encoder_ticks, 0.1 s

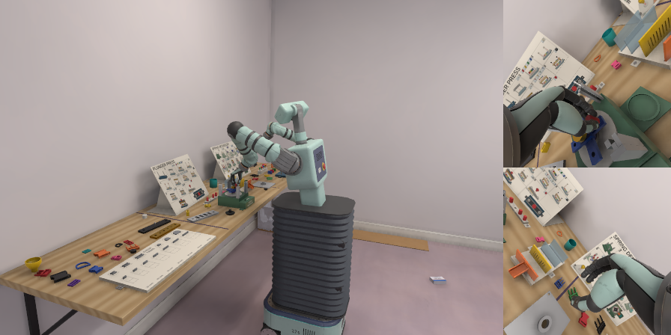R joints 23 86 14 117 111 -96 53, 466 -381 251, 0 0 -100, 99 17 0, 35, tips 12 15 104, 20 63 105, 5 63 105. L joints 129 28 -114 113 87 -72 140, 468 -15 111, -1 5 -100, -100 0 1, 5, tips 13 -30 105, 20 -46 105, 5 -49 105. Torso joints 190. Base. Camera -419 1827 687, 38 -90 -22, -92 -39 1
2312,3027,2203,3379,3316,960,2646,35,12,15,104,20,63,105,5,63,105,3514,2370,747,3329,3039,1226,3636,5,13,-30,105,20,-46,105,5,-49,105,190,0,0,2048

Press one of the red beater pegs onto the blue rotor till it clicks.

2314,3026,2201,3377,3316,960,2646,35,12,15,104,20,63,105,5,64,105,3510,2368,745,3328,3035,1227,3638,0,14,-42,100,19,-40,103,5,-42,103,189,0,0,2048
